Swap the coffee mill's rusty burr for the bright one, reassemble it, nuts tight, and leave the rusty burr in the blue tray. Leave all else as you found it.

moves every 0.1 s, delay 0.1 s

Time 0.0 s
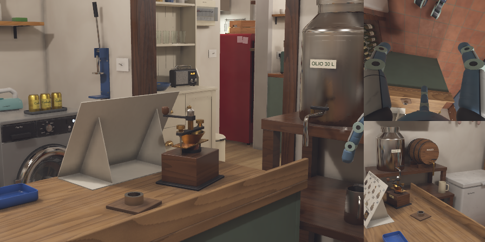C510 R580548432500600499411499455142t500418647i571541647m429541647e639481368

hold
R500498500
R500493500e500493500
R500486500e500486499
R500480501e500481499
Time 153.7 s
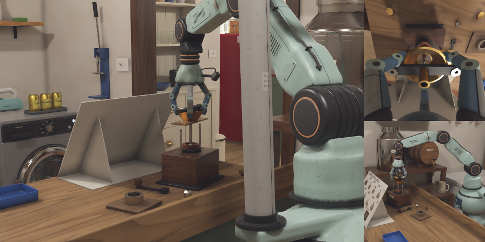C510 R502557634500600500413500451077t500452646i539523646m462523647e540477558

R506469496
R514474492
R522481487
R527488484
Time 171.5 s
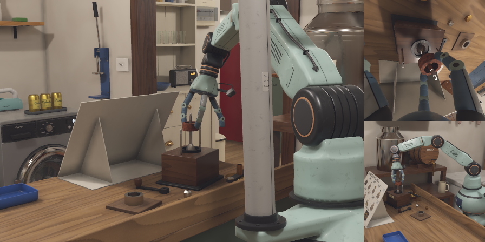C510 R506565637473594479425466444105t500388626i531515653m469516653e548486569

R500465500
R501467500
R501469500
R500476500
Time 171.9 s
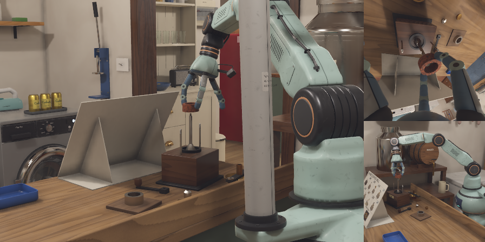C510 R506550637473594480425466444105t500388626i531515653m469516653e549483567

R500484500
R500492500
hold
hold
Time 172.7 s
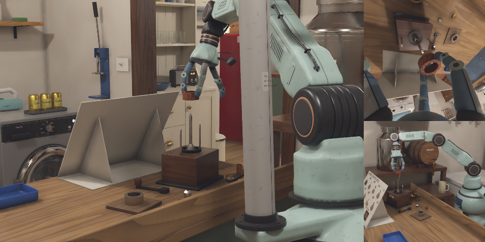C510 R506543637472594479425465444105t500388626i531515653m469516653e549483567

R498499498 B495517500
B494522500
B493525500
B492528500
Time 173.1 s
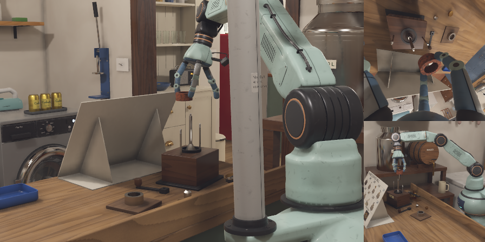C510 R500542631472594479425465444105t500388626i531515653m469516653e543483562

B491531500
B490534500
B489536499
B489537499
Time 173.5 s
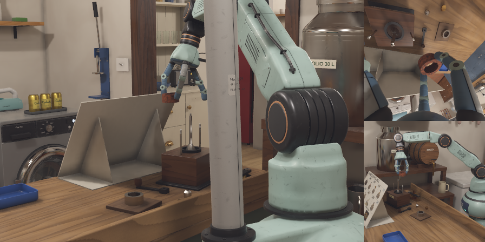C510 R489542621472594479425465444105t500388626i531515653m469516653e533483552

B489537500
B490536500
B490535500
B490534500
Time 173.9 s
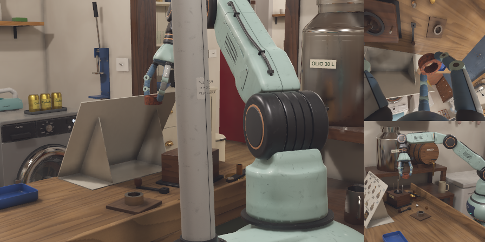C510 R477542609472594479425466444105t500388626i531515653m469516653e521483541

B491531500
B492528500
B492525500
B493522500
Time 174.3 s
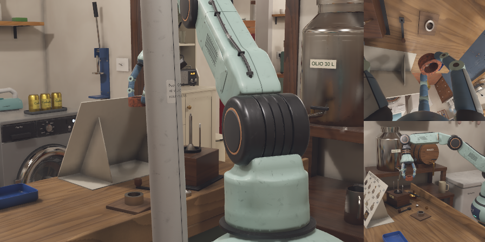C510 R467542600472594479425466444105t500388626i531515653m469516653e511483531

B495517500
B497512500
B498507500
hold
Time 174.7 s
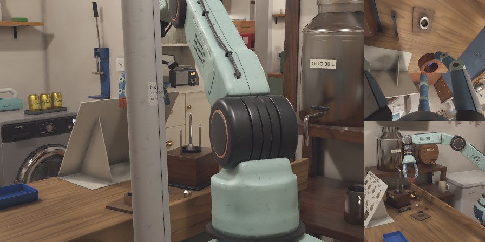C510 R462542595473594479425466444105t500388626i531515653m469516653e505483525

hold
hold
hold
hold
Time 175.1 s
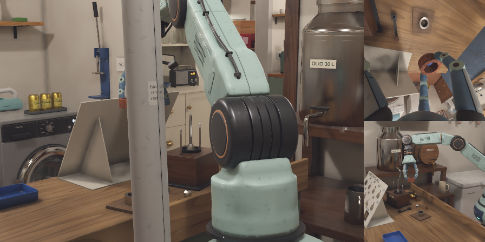C510 R462542595472594479425465444105t500388626i531515653m469516653e504483525

R493503498500503499500
R486507497500506499500
R478511496500509498500
R471515495500512497500
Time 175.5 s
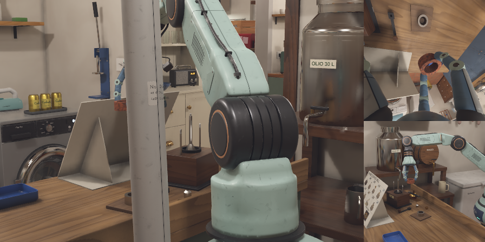C510 R458545594472594481421467449105t500388626i531515653m469516653e503482524

R465519493501514497500
R462520493501515497500
R461520492501516497500
R461520493501516498500
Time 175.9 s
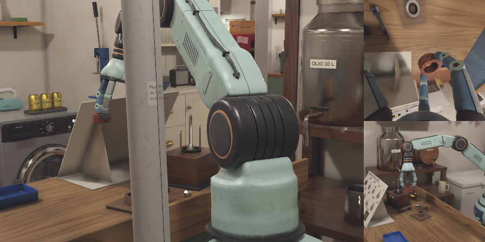C510 R442553591474596487410471467105t500388626i531515653m469516653e496483521

R460520493501516498500
R460521492500517498500
R461521492501517499500
R461521493501516499500
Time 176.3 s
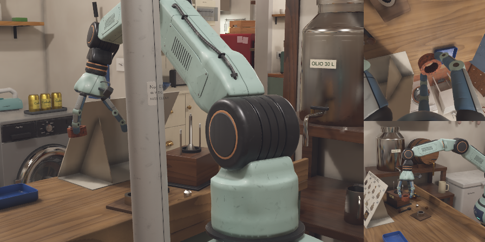C510 R425563588476597494404475490105t500388626i531515653m469516653e487486519

R461520493501516499500
R461521493501516500500
R461521492501516500500
R460520492502517500500
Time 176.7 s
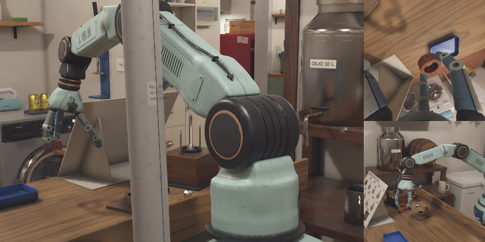C510 R408572585477597501404477514105t500388626i531515653m469516653e477493518

R461520493502517501500
R461521493501516501500
R463520493501515501500
R464519493502515501500
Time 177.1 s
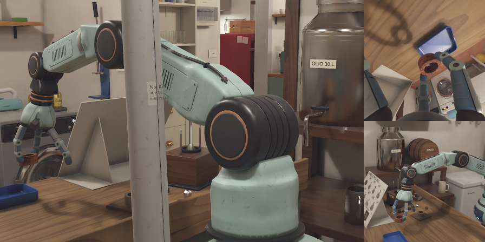C510 R391582582478597507410477537105t500388626i531515653m469516653e467504516

R471516494502512501500
R478516496501509501500
R488514498501505501500
R496512500500502501500
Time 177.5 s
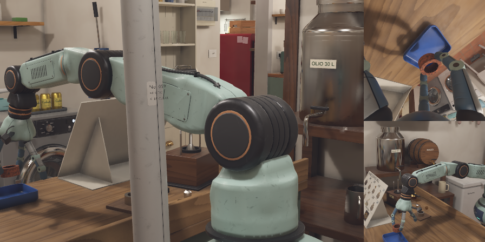C510 R380589579480597513417476551105t500388626i531515653m469516653e458519515

R499505500
R500502500
R500500500501500501500
hold
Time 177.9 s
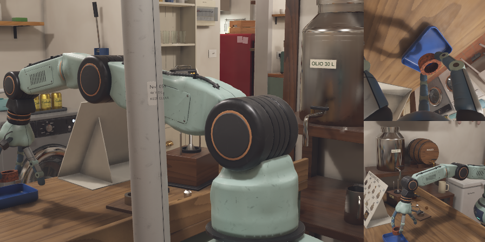C510 R379592579479597513418476552105t500388626i531515653m469516653e458522515

R500499500500500500500
hold
hold
R502505497
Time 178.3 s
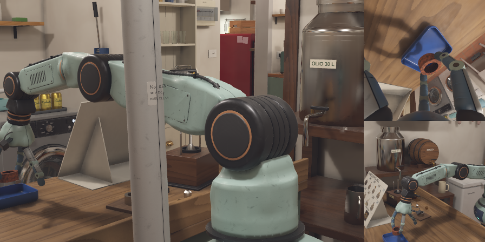C510 R379592579479597513418475552105t500388626i531515653m469516653e458521514

R504512494
R503519495
R501523498
R500523500
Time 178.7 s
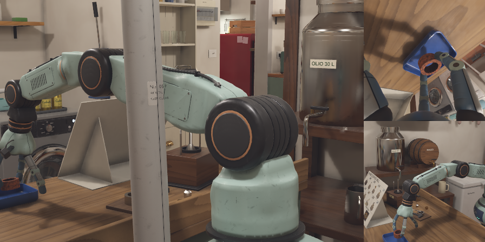C510 R380599578479597513418475552105t500388626i531515653m469516653e458518514

R500518500
R500512500
R501508500
R501504500
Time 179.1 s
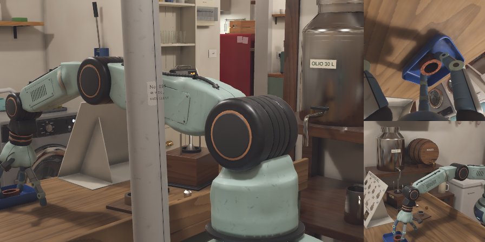C510 R380606578479597513418475552105t500388626i531515653m469516653e457523515

hold
hold
hold
hold
Ri505504499m494504499
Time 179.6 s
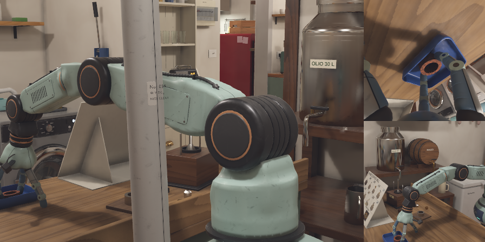C510 R381607578479597513418475552105t500388626i531515653m469516653e457523515

Ri505505498m495504498
Rm495504498
R500501500i505504498m495504498
Ri505504498m495504498
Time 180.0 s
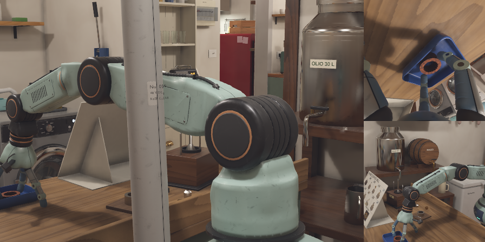C510 R381606578479597513418475552113t500388626i536519651m464519651e457523515

Ri504504498m496503498
Ri502502498m498502498
Ri501501498m500501498
Ri499500498m501500498
hold
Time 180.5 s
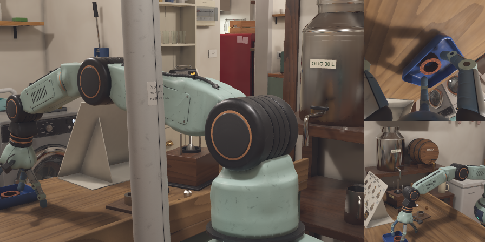C510 R381607578479597513418475552119t500388626i539523648m461523648e457523515

Ri500500499
hold
R500498500
R500490500
R501481499
R510476499
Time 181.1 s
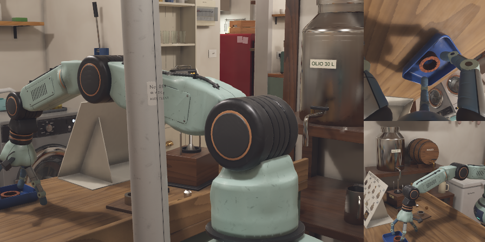C510 R381604578479597513418475552118t500388626i539523647m461523647e458522515

R521475498
R535478498500500499500
R546481497
R552484496499500499500
